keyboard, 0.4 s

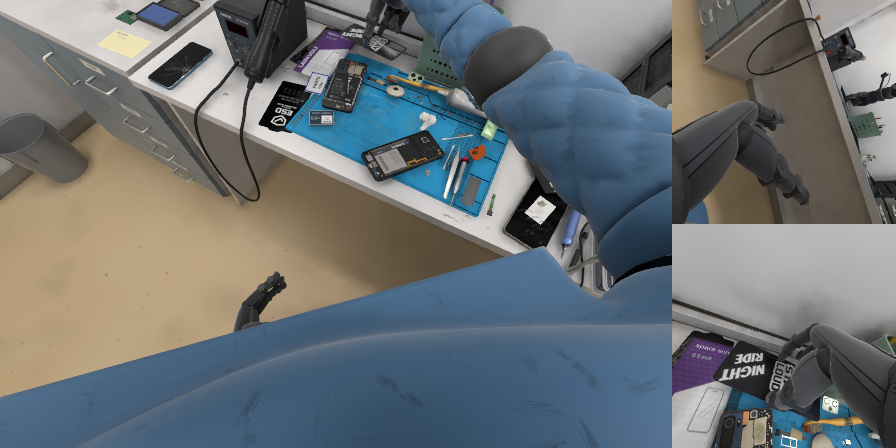R 99 406 674, -24 97 5, 67 13 73, 34, tips 17 10 124, 26 77 125, 6 45 65, -13 42 58. L -108 579 79, 87 -8 48, 42 -37 -83, 96, tips 17 13 122, 29 -106 124, 6 -107 125, -18 -107 121. Head -15 66. Camera 1218, 0 92 40, 100 0 0

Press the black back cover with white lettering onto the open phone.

R> a11 r5 s12 x15
